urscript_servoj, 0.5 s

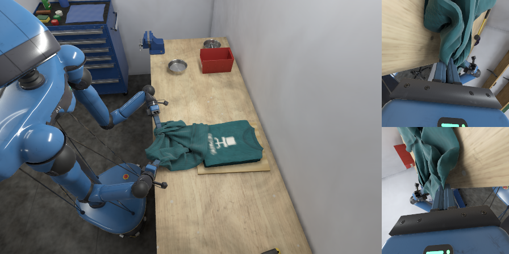R joints 13 -11 132 59 -99 -144, 402 -97 943, 31 80 -52, -27 -45 -85, 4. L joints 21 -1 122 66 -112 -151, 421 143 944, 18 -84 -52, 20 -48 85, 7. Torso joints 627. Base. Camera 485 -624 1991, 10 58 -81, 99 -13 3
servoj([0.2304, -0.1918, 2.3023, 1.0320, -1.7329, -2.5169]) # right
rq_move(245) # right
servoj([0.3641, -0.0208, 2.1339, 1.1515, -1.9545, -2.6339]) # left
rq_move(235) # left
set_torso([0.627])
set_base([0.000, 0.000, 0.0000])

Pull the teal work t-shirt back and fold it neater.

servoj([0.2282, -0.2153, 2.2957, 1.0063, -1.7228, -2.5787]) # right
rq_move(255) # right
servoj([0.3639, -0.0369, 2.1275, 1.1154, -1.9602, -2.6985]) # left
